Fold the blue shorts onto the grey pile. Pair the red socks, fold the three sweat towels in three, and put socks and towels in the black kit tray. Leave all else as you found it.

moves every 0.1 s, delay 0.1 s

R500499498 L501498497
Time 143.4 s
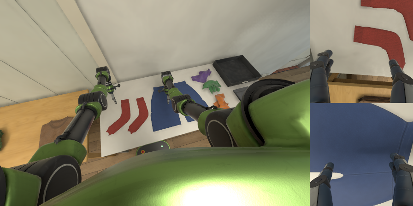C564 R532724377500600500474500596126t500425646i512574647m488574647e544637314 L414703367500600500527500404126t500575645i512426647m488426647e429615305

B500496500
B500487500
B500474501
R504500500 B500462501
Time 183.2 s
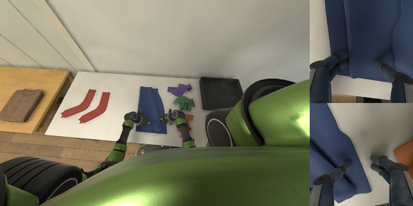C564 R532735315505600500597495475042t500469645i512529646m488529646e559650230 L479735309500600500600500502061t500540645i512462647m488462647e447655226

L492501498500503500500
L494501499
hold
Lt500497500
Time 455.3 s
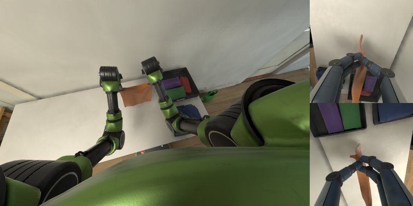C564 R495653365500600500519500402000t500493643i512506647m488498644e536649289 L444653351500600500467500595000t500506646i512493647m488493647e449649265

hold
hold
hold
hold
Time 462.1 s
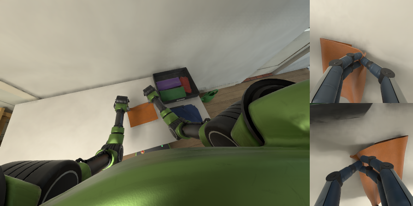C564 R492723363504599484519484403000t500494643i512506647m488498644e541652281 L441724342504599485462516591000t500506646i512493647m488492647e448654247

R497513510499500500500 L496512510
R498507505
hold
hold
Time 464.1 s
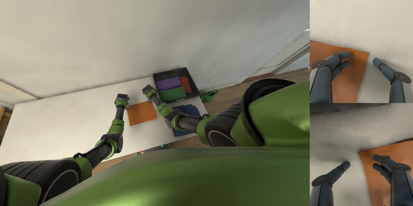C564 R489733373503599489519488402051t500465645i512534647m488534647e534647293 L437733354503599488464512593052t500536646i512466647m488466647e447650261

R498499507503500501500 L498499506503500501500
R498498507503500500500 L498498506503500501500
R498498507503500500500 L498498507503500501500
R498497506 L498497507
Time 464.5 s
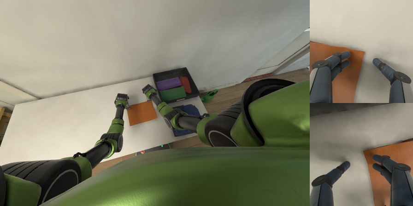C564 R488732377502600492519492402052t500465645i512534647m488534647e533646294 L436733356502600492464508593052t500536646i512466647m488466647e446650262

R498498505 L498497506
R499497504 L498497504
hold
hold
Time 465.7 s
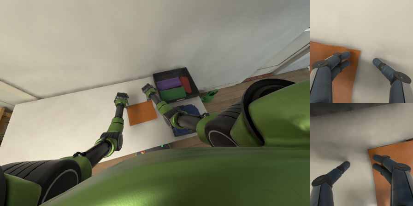C564 R487732379502600493519493402052t500465645i512534647m488534647e532645295 L436732358502600493464507593052t500536646i512466647m488466647e446650263

R501491496501499501500 L501492497501501500500
R501484492502498501500 L503485495
R503479483502497501500 L506480487502502500500
R505480473502497501500 L510479479502503501500
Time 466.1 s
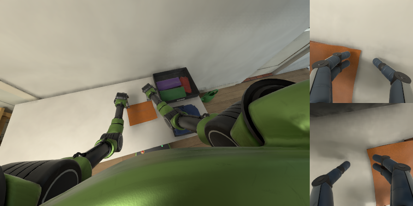C564 R487729378502600494520494402052t500465645i512534647m488534647e534647293 L436730357502600494465507593052t500536646i512466647m488466647e446650261

R507485465501497501500 L513485471502503501500
R508490461 L515490468501503500500
R508495459500498500500 L515495467
R508499460500497500500 L515498468500502500500
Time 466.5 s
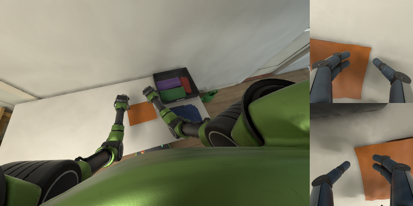C564 R489724368501600496523496403052t500465645i512534647m488534647e540652281 L440724350501600496468504595052t500536646i512466647m488466647e448654250

R508504463 L513503470500502500500
R507507468499497500500 L511506473
R505507475 L509507478
R504506482500498500500 L507506483500501500500
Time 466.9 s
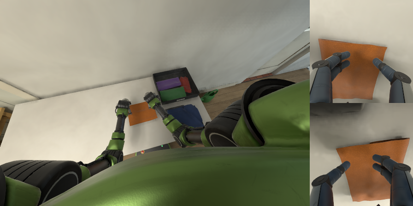C564 R492725355501600496526496404052t500465645i512534647m488534647e547655271 L444725339501600496470504595052t500536646i512466647m488466647e448655239

R502504489 L504504490
hold
hold
hold
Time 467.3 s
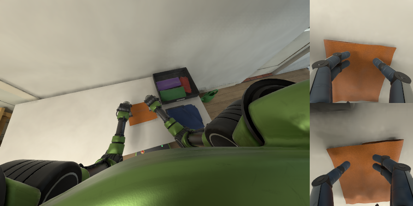C564 R493726350501600497528496404052t500465645i512534647m488534647e549655268 L446726335501600496471504596052t500536646i512466647m488466647e448655235

hold
R501503499 L501503498
R501507498 L501507498
R501512497 L501512497
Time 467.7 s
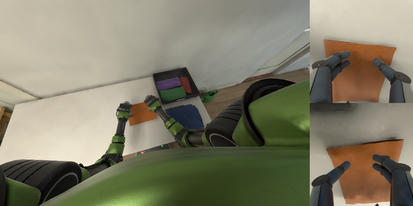C564 R493727350501600496528496404052t500465645i512534647m488534647e549655267 L446727335501600496471504596052t500536646i512466647m488466647e448655235

R501514497499500500500 L501514497
R500512498 L501512497
R500509498 L501509498499500500500
R500504499
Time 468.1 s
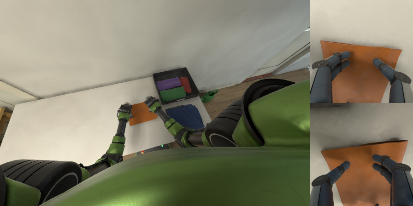C564 R493731349501600495528495404052t500465645i512534647m488534647e548655268 L446731334501600496471504595052t500536646i512466647m488466647e448655235

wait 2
L500499499
hold
R500500499 L500500499
R500501499 L500501499
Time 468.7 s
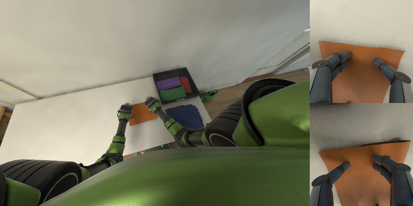C564 R493732349501600495528495404052t500465645i512534647m488534647e548655268 L447733334501600495471505595052t500536646i512466647m488466647e448655236

R500502499 L500502499
R501503499 L501503499
R501503499 L501503499
R501503499 L501503499
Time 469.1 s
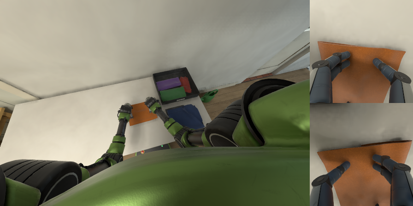C564 R493733349501600495528495404051t500465645i512534647m488534647e548655268 L447733334501600495471505595052t500536646i512466647m488466647e448655236

R500503499 L500503499
R500504499 L500503499
Rm500501500
hold
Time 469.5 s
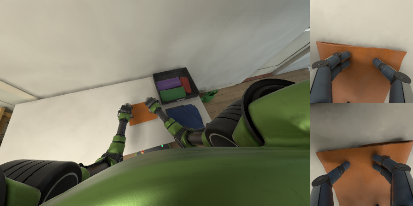C564 R493734349501600495528495404051t500465645i512534647m488534646e548655269 L447734334501600495471505595052t500535646i512466647m488466646e448655237

hold
Rt500505500i500495500m500495500 Lt500495500i500505500m500505500
hold
Rt500505500i500495500 Lt500495500
Rt500505500i500495500m500495500 Lt500495500i500505500m500505500
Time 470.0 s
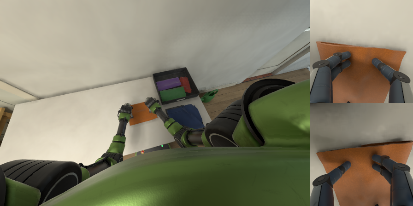C564 R493734350501600495528495404047t500468645i512532647m488532646e548655269 L446734335501600495471505595047t500533646i512468647m488468646e448655237

Rt500505500i500495500 Lt500495500i500505500m500505500
Rt500505500i500495500m500495500 Lt500495500i500505500m500505500
Rt500505500i500495500 Lt500495500i500505500m500505500
Rt500505500i500495500m500496500 Lt500495500i500505500m500505500
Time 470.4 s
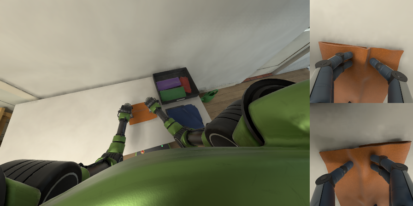C564 R493734350501600495528495404038t500473645i512528647m488528646e548655269 L446734335501600495471505595038t500527646i512472647m488472646e448655237

Rt500505500i500495500m500496500 Lt500495500i500505500m500505500
Rt500505500i500495500m500496500 Lt500495500i500505500m500505500
Rt500505500i500495500m500496500 Lt500495500i500505500m500505500
Rt500505500i500495500m500496500 Lt500495500i500505500m500505500
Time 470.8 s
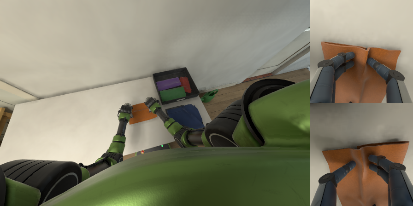C564 R493734350501600495528495404028t500479645i512524647m488524646e548655269 L446734335501600495471505595028t500522646i512477647m488477646e448655237

Rt500505500i500495500m500496501 L500502499t500495500i500505500m500505500
Rt500505500i500495500m500496501 Lt500495500i500505500m500505500
Rt500505500i500495500m500496500 Lt500495500i500505500m500505500
Rt500505500i500495500m500495500 Lt500495500i500505500m500505500
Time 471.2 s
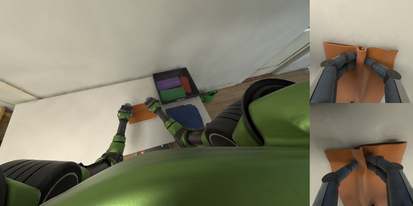C564 R493734350501600495528495404019t500484646i512520647m488520647e548655269 L446734335501600495471505595017t500516646i512482646m488482646e448655237

Rt500506500i500494500m500495500 Lt500495500i500505500m500505500
Rt500506500m500495500 Lt500494500i500505500m500505500
Rt500507499i500494499m500495500 Lt500498500i500506500m500506500
R501502499t500507499i500493499m500494500 Lt500499499i500502499m500507499
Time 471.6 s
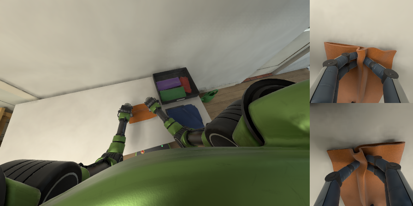C564 R493734350501600495528495404011t500489646i512517647m488517647e548655270 L446734335501600495471505595012t500513647i512484647m488484647e448655237

Rt500508499 Lt500489495i500508497m500509497
Rt500502499i500499499m500493499 L500502499t500480491i500515494m500515494
Rt500508496i500494498m500494498 Lt500474486i500520492m500519491
Rt500517491i500486495m500487495
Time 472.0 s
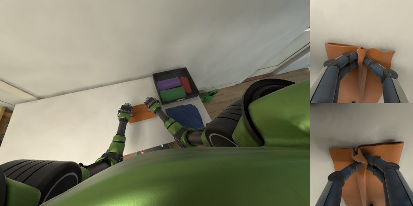C564 R493734350501600495528495404007t500492647i512516647m488515648e548655269 L447734335501600495471505595006t500510645i512487646m488487647e448655237

Rt500524486i500480492m500481491 Lt500479488
R501502499t500523486i500480491m500480491 L500503498
Rt500522487i500481492
L499502498
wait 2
L500503498
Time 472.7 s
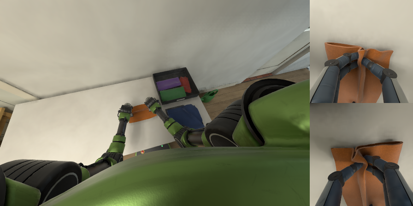C564 R493734350501600495528495404001t500495645i512514646m488513646e548655269 L447734335501600495471505595003t500507644i512488646m488487646e448655237

R501503499
hold
R501502499
L499502498
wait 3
R501492499501500500500 L499492498501500500500
R501481499 L499482498502500500500
R501468499502500500500 L499469498
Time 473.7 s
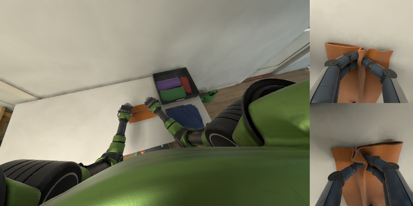C564 R493734349501600495528495404001t500495645i512514646m488513646e548655269 L447733335501600495471505595003t500507644i512488646m488487646e448655237

R500459499503500500500 L500459498503500501500
R501454499 L500455499
R501453501502500500500 L501454501502500501500
R503455505501501500500 L503455506
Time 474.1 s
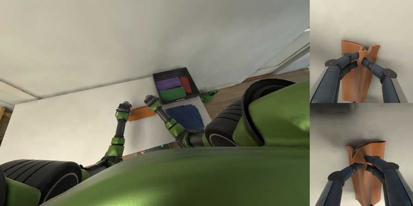C564 R493721349501600498528498404000t500495645i512514646m488512646e550655265 L447721334501600498471502596002t500507644i512489646m488487646e448655232

R506456510501502500500 L506456510501500500500
R509458515501503500500 L509457514
R511460519501504500500 L511459517
R513463523501505500500 L514462521
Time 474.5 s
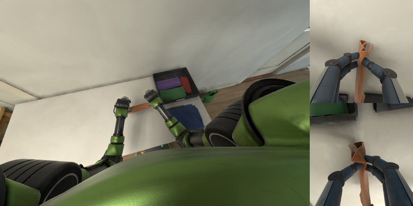C564 R495705353500600500526500403000t500495645i512513646m488512646e550655266 L448705337500600500471500596002t500507644i512489646m488487646e448655234

R515465527500506500500 L516465525501500500500
R517471530500505500500 L518471529
R519475534500505500500 L519476532
R521481536500505500500 L521481535
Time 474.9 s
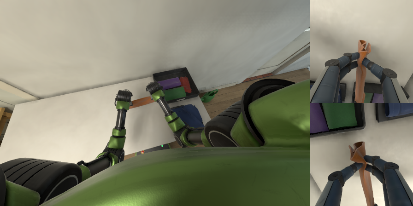C564 R499693362500600500520500402000t500495645i512513646m488512646e547654272 L453693346500600501470500596002t500507644i512489646m488487646e450654244

R521484537500505500500 L521484536
R521487538501504500500 L522487537
R522489538501504500500 L521489536
R520492536501504500500 L520492534
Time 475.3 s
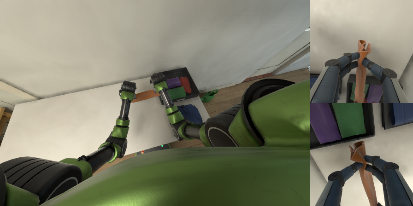C564 R507687375500600500514500401000t500495645i512513646m488512646e545652281 L461687359500600500470500596002t500507644i512489646m488487646e452651258

R518494531 L518494530500499500500
R514496524501502499500 L514496523
R511498517 L510497517
R506498509 L506498509501500500500
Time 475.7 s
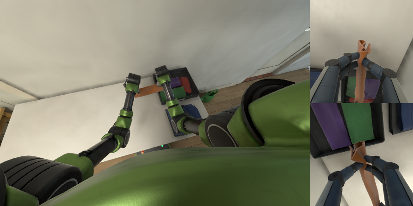C564 R513685386500600500511500401000t500495645i512513646m488512646e544650289 L467685370500600500470500595002t500507644i512489646m488487646e456646269

R503499503500501500500
hold
R499499499
hold
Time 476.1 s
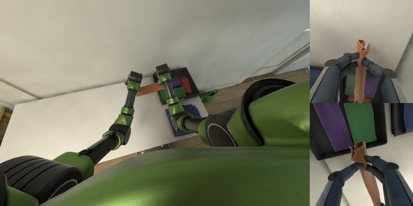C564 R515685389500600500510500400000t500495645i512513646m488512646e543649291 L469685372500600500470500595002t500507644i512489646m488487646e457645272

hold
hold
L499500499
R499499499
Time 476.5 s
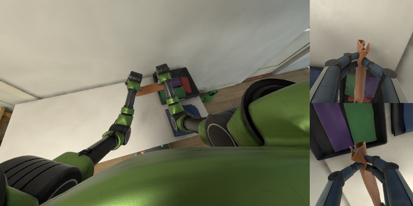C564 R514685389500600500510500400000t500495645i512513646m488512646e543649292 L468685372500600500470500595002t500507644i512489646m488487646e457645272

hold
hold
L499499499
hold
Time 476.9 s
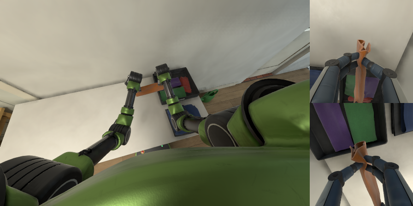C564 R514685389500600500510500400000t500495645i512513646m488512646e543649292 L468685372500600500470500595002t500507644i512489646m488487646e457645272

hold
hold
hold
hold
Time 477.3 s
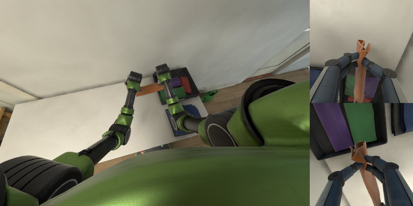C564 R514685389500600500510500400000t500495645i512513646m488512646e543649292 L468685373500600500470500595002t500507644i512489646m488487646e457645272

hold
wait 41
B501499500
B505493499
B513484496
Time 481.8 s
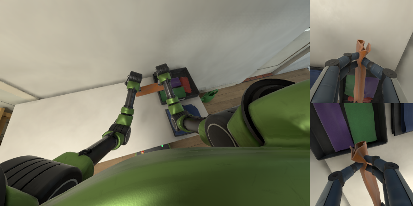C564 R514685389500600500510500400000t500495645i512513646m488512646e543649292 L468685373500600500470500595002t500507644i512489646m488487646e457645272

B522474494
B529466492
B534458491
B537453490
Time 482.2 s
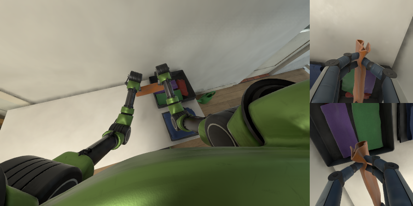C564 R515685390501600500510500400000t500495645i512513646m488512646e542649291 L469685374501600500470500595002t500507644i512489646m488487646e456645271

B539451490
B539452489
B537454489
B534459491
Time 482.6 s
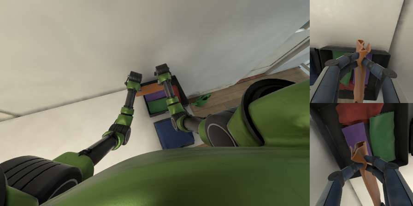C564 R514685389500600500510500400000t500495645i512513646m488512646e541649289 L468685372500600500470500595002t500507644i512489646m488487646e454645268

B529465493
B522473494
B514482495
B506492498
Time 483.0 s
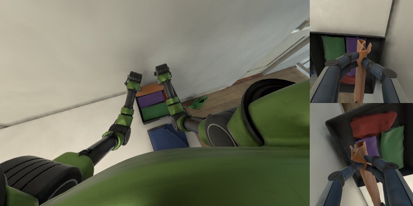C565 R514686388500600500510500400000t500495645i512513646m488512646e541649288 L468686371500600500470500595002t500507644i512489646m488487646e454645268

hold
hold
hold
hold
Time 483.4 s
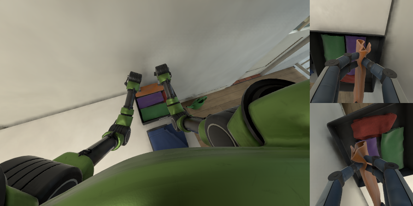C564 R514685389500600501510500400000t500495645i512513646m488512646e544649292 L468685372500600501470500595002t500507644i512489646m488487646e457646272

hold
hold
hold
hold
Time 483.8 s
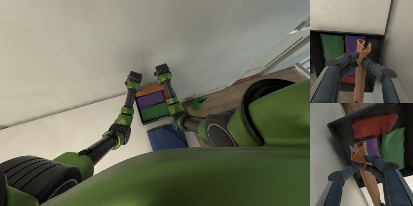C564 R514685389500600500510500400000t500495645i512513646m488512646e543649291 L468685372500600500470500595002t500507644i512489646m488487646e456645271

hold
hold
hold
hold
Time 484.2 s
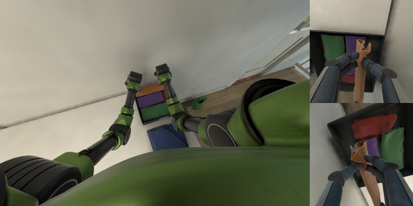C564 R514685389500600500510500400000t500495645i512513646m488512646e543649292 L468685373500600500470500595002t500507644i512489646m488487646e457645272

hold
hold
hold
hold
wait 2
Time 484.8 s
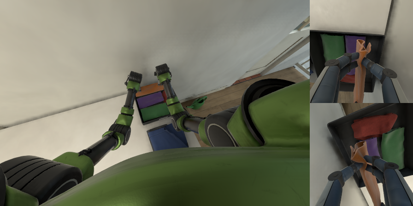C564 R514685389500600500510500400000t500495645i512513646m488512646e543649292 L468685373500600500470500595002t500507644i512489646m488487646e457645272

hold
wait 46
R500500499 L500500499
R498504501500499500500 L498504502
R496509505 L496509505
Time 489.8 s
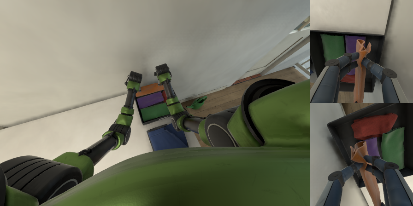C564 R514685389500600500510500400000t500495645i512513646m488512646e543649292 L468685373500600500470500595002t500507644i512489646m488487646e457645272

R493515509500498500500 L493515509500499500500
R492521511500497500500 L491521511
R492525510500497500500 L491525511500499500500
R493527508 L493527509
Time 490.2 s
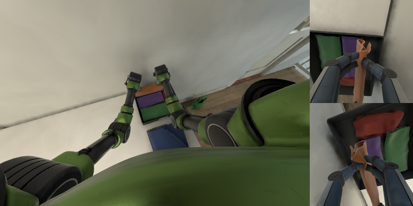C564 R512691393500600500513500401000t500495645i512513646m488512646e542648294 L466691376500600500469500595002t500507644i512489646m488487646e456644274

R495528505501499501500 L496528506
R498529503501499501500 L498529503
R499530501 L499529501
R500530499 L499529499
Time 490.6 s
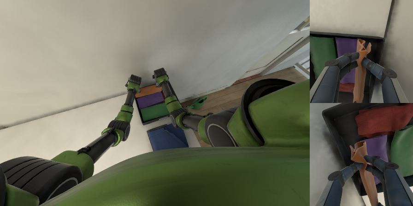C564 R510702395500600500515500401000t500495645i512513646m488512646e542647295 L465702379500600500469501595002t500507644i512489646m488487646e456643276

R501528494502500500500 L501528495502500501500
R503526489503500501500 L503526489504500501500
R506523482506500502500 L506523482506500502500
R508520478507500503500 L507520477508500502500
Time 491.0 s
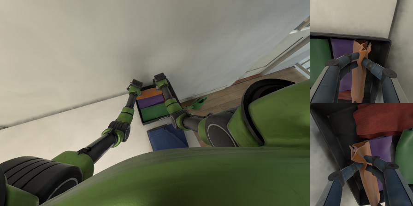C564 R511712393499600502515502401000t500495645i512513646m488512646e542648293 L465712377499600502469498595002t500507644i512489646m488487646e456644275

R509518474509500503500 L508518475509500503500
R509517474509500503500 L509518474509500503500
R509517474510500503500 L508517474510500503500
R508516474510500503500 L509517473510500503500
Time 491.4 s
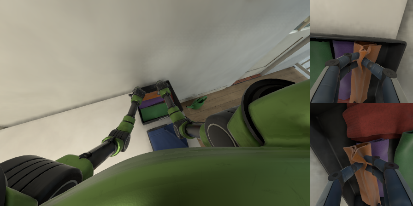C564 R514719385496599512515513402000t500495645i512513646m488512646e547653282 L468719369496599512469487594002t500507644i512489646m488487646e456649265

R508515475509500503500 L508514475510500503500
R507512477508500503500 L507512477509500503500
R506509482507500503500 L505509482507500503500
R504506487505500502500 L504507487505500502500
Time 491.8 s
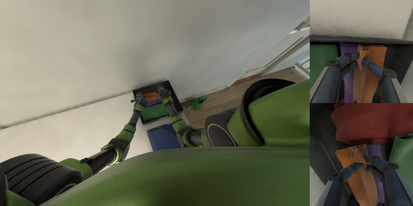C564 R517724378492597522514523404000t500495645i512513646m488512646e551655269 L471724361492597523469475592002t500507644i512489646m488487646e455653253

R502503492 L503504493
Li500516493
hold
hold
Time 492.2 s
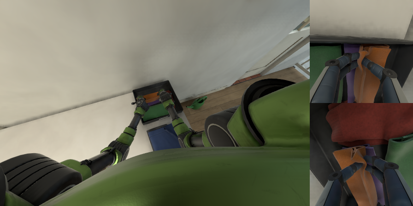C564 R517725375491596526514527405000t500495645i512513646m488512646e553655265 L472725359491596526470472591002t500507644i512489646m488487646e454653250

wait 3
R501500499
hold
R501500500
hold
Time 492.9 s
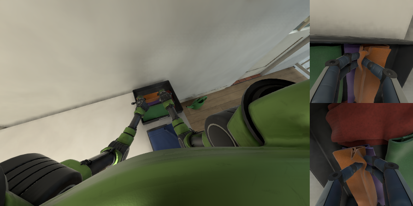C564 R517725375491596525514527405000t500495645i512513646m488512646e553655265 L472725359491596526470472591002t500507644i512489646m488487646e455653249

hold
R500499499
hold
R500499497501501500500 L500499497
R501499494503501500500 L501499493501499500500
R502500491503500501500 L502500490502499501500
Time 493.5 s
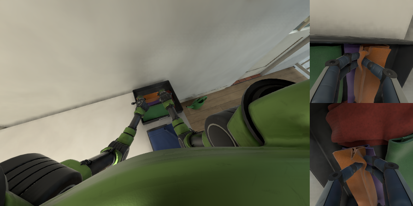C564 R518725375491596526513527405000t500495645i512513646m488512646e553655264 L472725359491596526470472591002t500507644i512489646m488487646e455653249

R503500490503500501500 L502501489503500501500
R503500491503500501500 L502501491
hold
L501499498501500500500
